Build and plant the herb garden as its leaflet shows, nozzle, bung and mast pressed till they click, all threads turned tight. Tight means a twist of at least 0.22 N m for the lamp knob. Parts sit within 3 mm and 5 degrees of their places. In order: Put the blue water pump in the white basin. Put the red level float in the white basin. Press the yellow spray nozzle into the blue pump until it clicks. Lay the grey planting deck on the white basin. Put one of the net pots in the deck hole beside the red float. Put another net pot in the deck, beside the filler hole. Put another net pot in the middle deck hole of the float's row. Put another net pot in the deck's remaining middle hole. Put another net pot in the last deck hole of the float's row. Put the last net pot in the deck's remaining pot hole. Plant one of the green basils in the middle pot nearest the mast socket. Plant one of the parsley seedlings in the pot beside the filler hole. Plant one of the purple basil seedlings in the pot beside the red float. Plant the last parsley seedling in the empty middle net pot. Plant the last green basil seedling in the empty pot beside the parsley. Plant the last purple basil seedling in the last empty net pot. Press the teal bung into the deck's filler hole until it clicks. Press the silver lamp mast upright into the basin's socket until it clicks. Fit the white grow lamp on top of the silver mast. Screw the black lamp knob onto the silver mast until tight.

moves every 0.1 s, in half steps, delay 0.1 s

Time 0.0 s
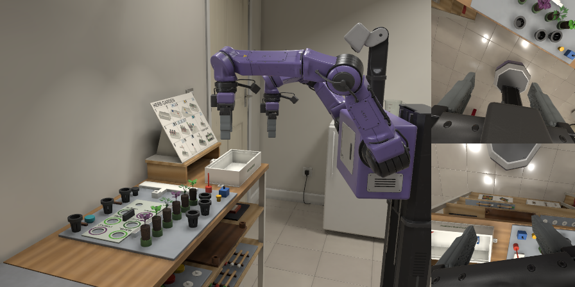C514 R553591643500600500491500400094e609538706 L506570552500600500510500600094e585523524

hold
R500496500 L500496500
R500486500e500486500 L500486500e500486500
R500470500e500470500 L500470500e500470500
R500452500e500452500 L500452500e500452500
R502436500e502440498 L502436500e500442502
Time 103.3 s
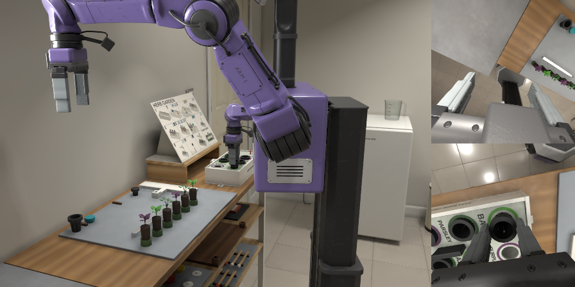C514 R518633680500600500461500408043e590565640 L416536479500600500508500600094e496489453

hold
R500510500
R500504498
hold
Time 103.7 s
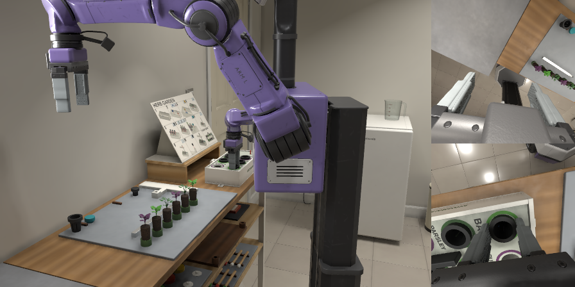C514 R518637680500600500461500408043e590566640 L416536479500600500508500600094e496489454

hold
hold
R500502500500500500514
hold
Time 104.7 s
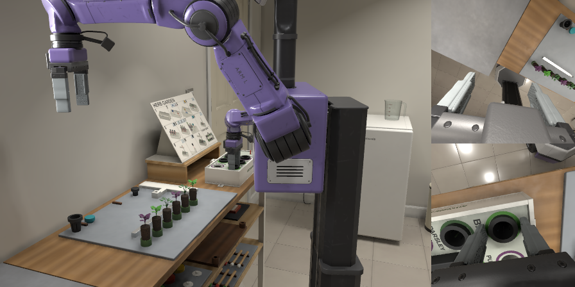C514 R518637679500600500461500408057e590566640 L416536479500600500508500600094e496489454

R452444456498510498500
R421446429497520494500
R391460404495528492500e427462559
R375478389495536490500e404466567
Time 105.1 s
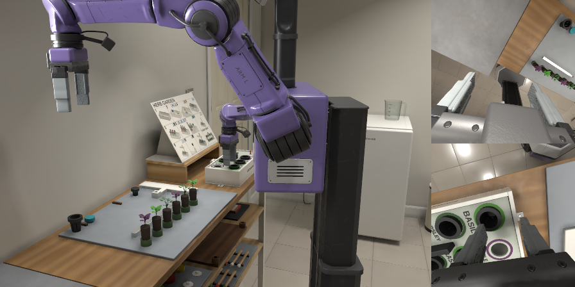C514 R508629671502600499454500411057e586561645 L417536479500600500508500600094e496489454

R369492382493542491500e386472567
R368498378493546491506
R368500376491550491500
R368500376489554491500
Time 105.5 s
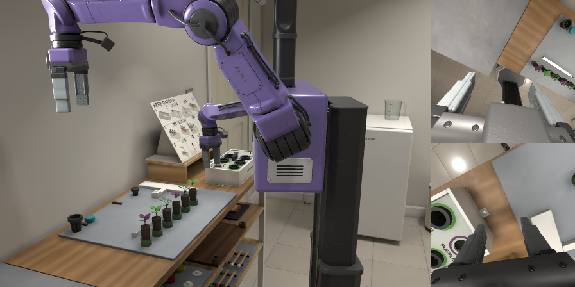C514 R491628656506600496438500421063e573558652 L416536480500600500508500600094e496489453

R366502376487558489500
R364502374487560491500
R364500374485562491500
R364500374485564493500e342480490
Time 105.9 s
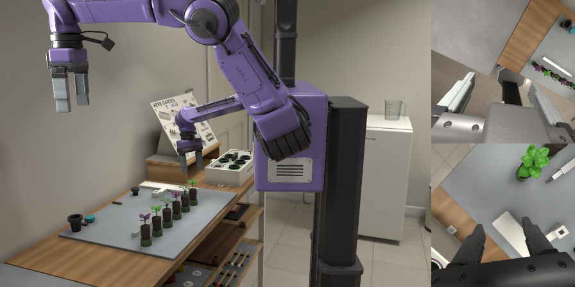C514 R468628635509599486416501446063e543552659 L416537480500600500508500600094e496489453

R362500376484564495500e351484480
R360500376484566495500e359488469
R358500376484566497500e364492458
R358500374482566500500
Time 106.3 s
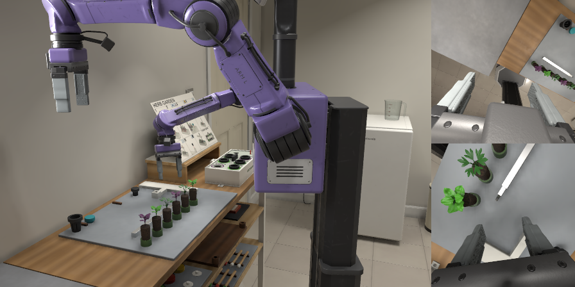C514 R450628619507597477404501472063e525550657 L416536479500600500508500600094e496489454

R356500375482566502500
R356498375482564504500
R356498377484562503500e391504428
R356498379484560505500e396510421
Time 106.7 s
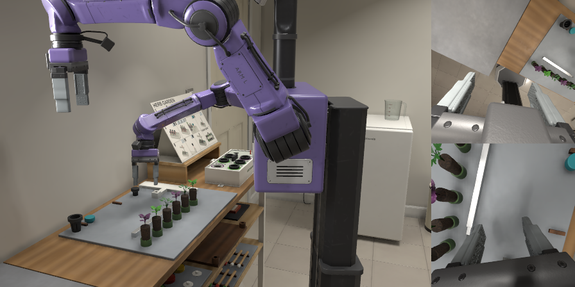C514 R426628598498594467400501509063e502549646 L416536479500600500508500600094e496489454

R354500381484558505500e401512411
R354498381485556507500e404516400
R354498381487554509500e408520390
R354498381489550509500
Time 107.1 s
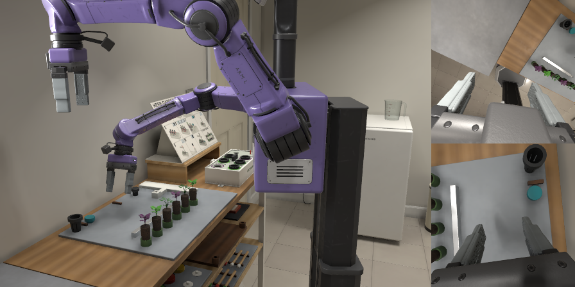C514 R405628580486592462407501538063e486551631 L416537480500600500508500600094e496489454

R357504383491544509500
R361510388491538509500
R385522408495530509500
R416530433497522506500
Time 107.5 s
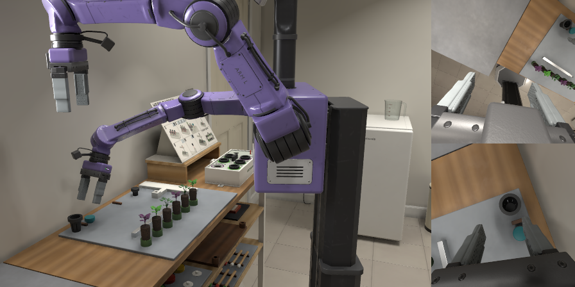C514 R385630563476589462417502556063e475557609 L416537479500600500508500600094e496490454

R448526463
hold
hold
hold
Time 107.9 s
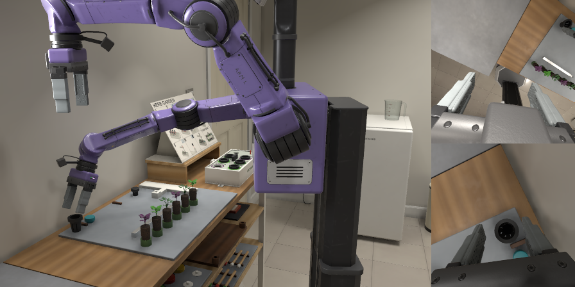C514 R379633558473589463420501560063e472562597 L416537479500600500508500600094e496490454

hold
R498502502500500502500
hold
hold
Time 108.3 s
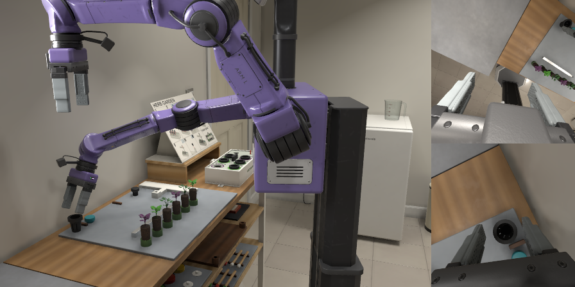C514 R378633558472589463420500560063e472562597 L416537479500600500508500600094e496490454

hold
R500512502
R500524500
R500536500500502500500
R500538500
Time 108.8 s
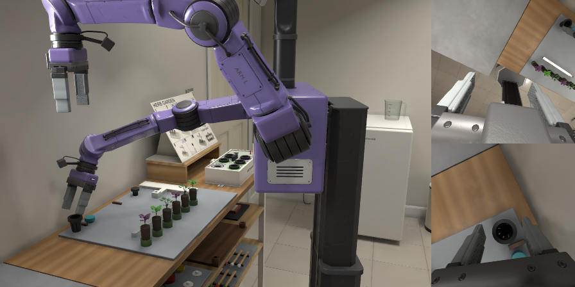C514 R378636558472588463420500560063e472564596 L416536479500600500508500600094e496490454

R500530500
hold
hold
R500502500500500500477
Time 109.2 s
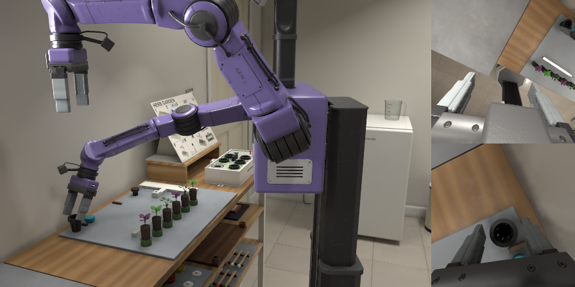C514 R378640558472588463421500561063e473566594 L416537479500600500508500600094e496490454

hold
hold
hold
hold
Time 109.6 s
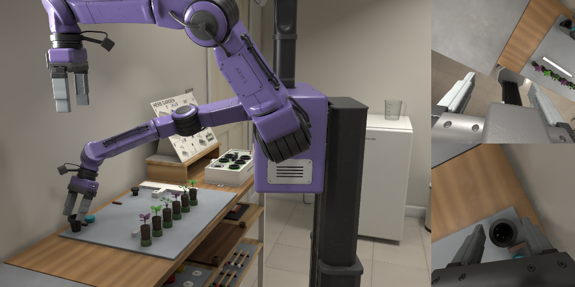C514 R378640559472588463421500561048e473566594 L416537479500600500508500600094e496490454

hold
hold
R502500498500500500494
hold
hold
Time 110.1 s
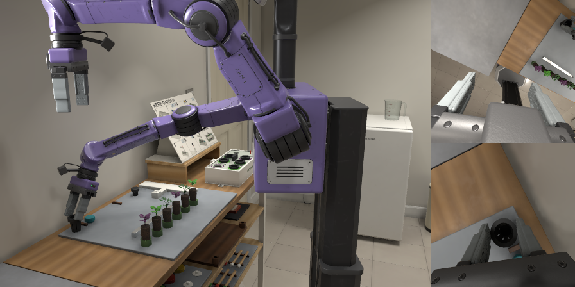C514 R378640558472588463421500561044e473566594 L416537479500600500508500600094e496490454

R500500500
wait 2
R505476508
R516456519500496500500
R545438550500492500500e520440629
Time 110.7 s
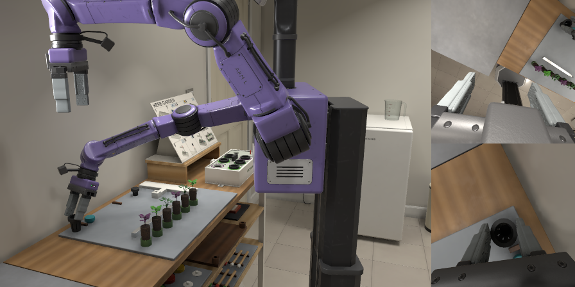C514 R379639558472588463421500561044e473566594 L416537479500600500508500600094e496490454

R578436583500484500500
R607448611498476500500
R622460625498470498500
R631474633498466498500e597474656
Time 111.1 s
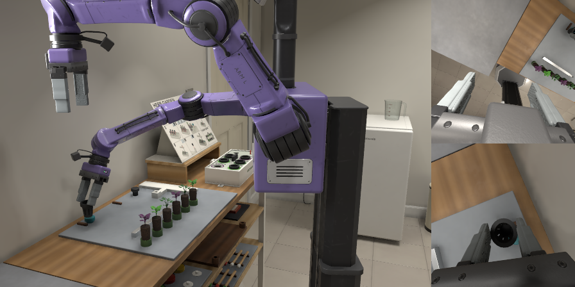C514 R389630570473588462416499555044e477556615 L416537479500600500508500600094e496489454

R633482632500462498500e605484637
R633484634500458498500e609492620
R635486634500456498500e612498604
R635486636500454498500e613500590
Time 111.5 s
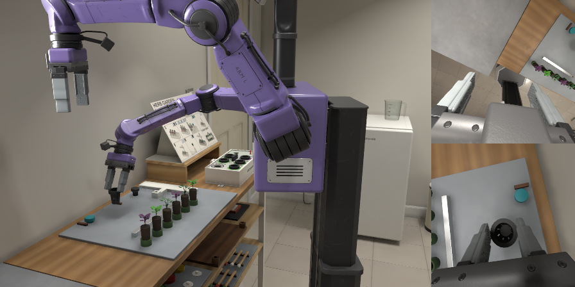C514 R411627592482588457407499536044e496552642 L416537479500600500508500600094e496489453

R635486636500452498500e611504576
R635486638500450498500
R635486638500448498500
R635486638500448498500
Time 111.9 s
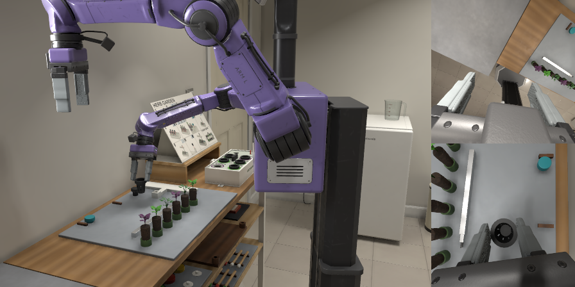C514 R431625613493589454401499512044e514552653 L416536480500600500508500600094e496489453

R635486638500448498500
R633488638500448498500
R633488638500448498500
R635488640500450498500
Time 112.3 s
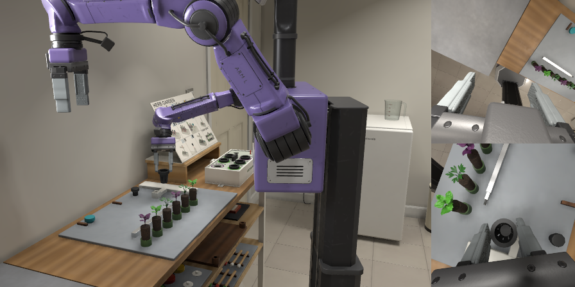C514 R451623633505589454401499486044e528552657 L416536479500600500508500600094e496489453

R635486640500450498500
R633486640500452498500
R634486642500454498500
R634486642500458498500
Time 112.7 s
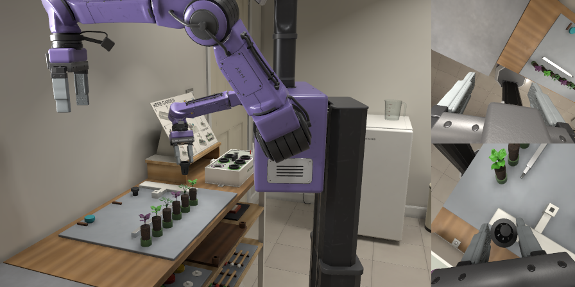C514 R468621651515589456406499465044e538552659 L416537479500600500508500600094e496489453

R634488642500462498500
R631492641502464498500
R627498635502468498500
R607512613502476498500
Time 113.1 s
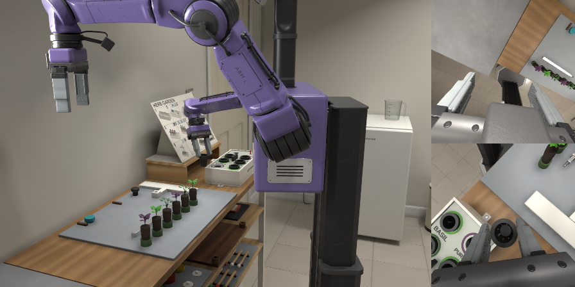C514 R490619675524589461416499446044e549553659 L416536480500600500508500600094e496489453

R582524585500482498500
R551524552
R527516528
hold
